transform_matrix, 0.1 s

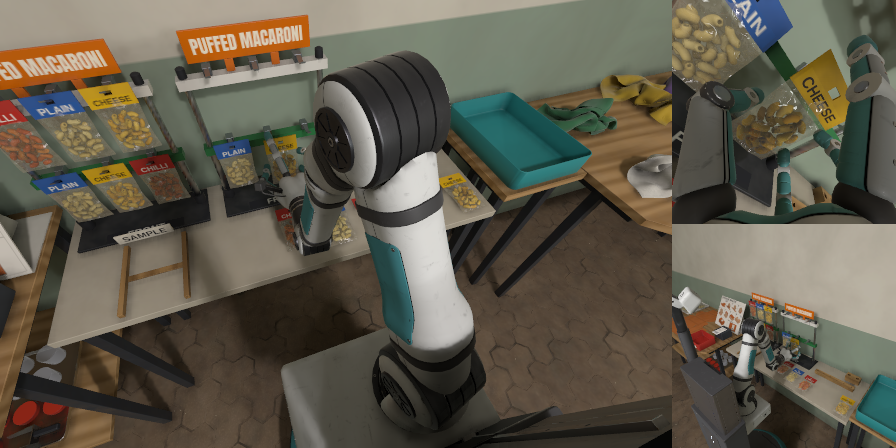R 633 82 145, 100 -1 0, -1 -100 1, 82, tips 0 -49 146, 98 -32 140, 29 39 147, -29 39 146, -97 -32 141. Base. Camera 12 162 680, 57 -20 -79, -33 -94 0
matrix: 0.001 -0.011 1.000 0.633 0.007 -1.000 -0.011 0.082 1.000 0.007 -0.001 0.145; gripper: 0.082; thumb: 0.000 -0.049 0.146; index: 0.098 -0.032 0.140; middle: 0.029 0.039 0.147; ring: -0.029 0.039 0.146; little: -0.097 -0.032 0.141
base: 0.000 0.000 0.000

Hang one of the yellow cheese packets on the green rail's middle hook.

matrix: 0.004 -0.010 1.000 0.642 0.006 -1.000 -0.010 0.100 1.000 0.006 -0.004 0.144; gripper: 0.067; thumb: 0.000 -0.045 0.145; index: 0.099 -0.032 0.140; middle: 0.027 0.036 0.146; ring: -0.027 0.036 0.146
